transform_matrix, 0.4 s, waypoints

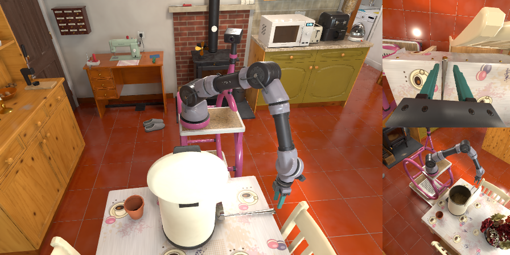R 728 252 855, 0 0 -100, 100 -1 0, 36. Camera 1368 -192 1793, -80 5 -59, 8 100 -2
matrix: 0.014 1.000 0.005 0.728 1.000 -0.014 0.003 0.252 0.004 0.004 -1.000 0.855; gripper: 0.036

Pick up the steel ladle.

matrix: -0.001 1.000 0.003 0.728 1.000 0.001 -0.001 0.259 -0.001 0.003 -1.000 0.847
